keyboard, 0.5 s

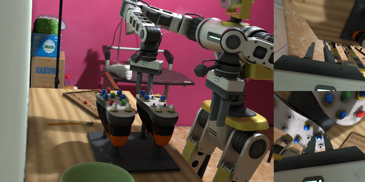R 68 359 1223, 0 100 0, -94 0 34, 27. L 249 303 849, 0 100 0, -26 0 97, 30. Base. Camera 1350, 3 28 96, 99 -12 0

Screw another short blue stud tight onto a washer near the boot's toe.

R> s1 x26
